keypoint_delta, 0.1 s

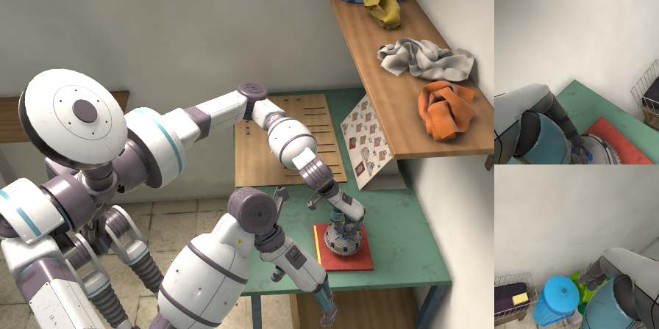R 84 893 507, 0 100 0, 75 0 -66, 119, tips 21 -14 152, 30 130 154, 6 130 155. L 283 1222 930, 0 100 0, -97 0 25, 3, tips 23 -41 153, 24 -75 155, 9 -55 87. Base. Camera 1351, -3 69 72, 100 4 0

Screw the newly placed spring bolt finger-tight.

R500500500t500500500 L500500500504500499496500501t501487497i501514497m500500499
